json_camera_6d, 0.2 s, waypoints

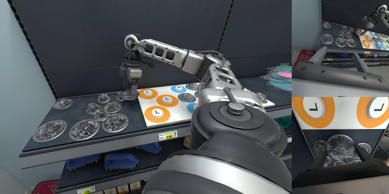R -77 -22 547, -15 86 48, 44 50 -75, 87. L -280 56 147, 7 3 100, 99 -10 -7, 83. Base. Head -58 33. Camera 1373, 0 -84 -54
{"right": {"position": [-0.077, -0.022, 0.547], "rotation": [0.885, -0.095, 0.455, 0.438, 0.496, -0.750], "gripper": 0.087}, "left": {"position": [-0.280, 0.056, 0.147], "rotation": [-0.098, -0.995, 0.037, 0.993, -0.100, -0.068], "gripper": 0.083}, "base": [0.000, 0.000, 0.000], "head": [-1.011, 0.576]}

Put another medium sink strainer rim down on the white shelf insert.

{"right": {"position": [-0.010, -0.020, 0.544], "rotation": [0.849, -0.128, 0.513, 0.508, 0.469, -0.723], "gripper": 0.080}, "left": {"position": [-0.280, 0.056, 0.146], "rotation": [-0.098, -0.995, 0.037, 0.993, -0.100, -0.066], "gripper": 0.083}, "base": [0.000, 0.000, 0.000], "head": [-1.011, 0.576]}
